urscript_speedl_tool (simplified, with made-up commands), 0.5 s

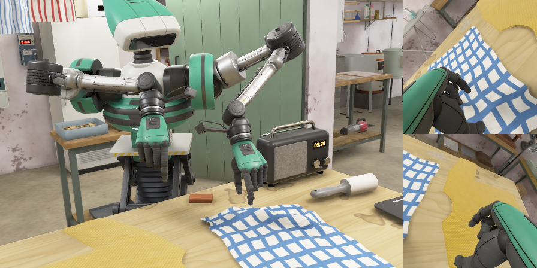R -105 343 963, 6 100 2, 7 1 -100, 37, tips 15 12 125, 15 82 125, 6 44 74, -10 40 66, -22 39 59. L 94 435 1013, -1 100 1, -31 -1 95, 36, tips 15 -11 124, 15 -82 125, 6 -43 74, -9 -40 65, -22 -39 59. Camera 1396, -1 25 97, 100 4 0

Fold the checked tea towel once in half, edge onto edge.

right: speedl(in_tool([0.165, -0.011, 0.111, 0.04, 0.20, -0.47]), a=5)
right: rq_move(159)
right: set_thumb([0.000, 0.002, 0.001])
right: set_index([-0.001, -0.002, 0.000])
right: set_middle([0.000, -0.002, 0.000])
right: set_ring([0.000, 0.000, 0.002])
right: set_little([0.000, 0.000, 0.000])
left: speedl(in_tool([-0.219, -0.012, -0.019, -0.01, 0.00, 0.10]), a=5)
left: rq_move(159)
left: set_thumb([0.000, 0.000, 0.000])
left: set_index([0.000, 0.000, 0.000])
left: set_middle([0.000, 0.000, 0.000])
left: set_ring([0.000, 0.000, 0.000])
left: set_little([0.000, 0.000, 0.000])
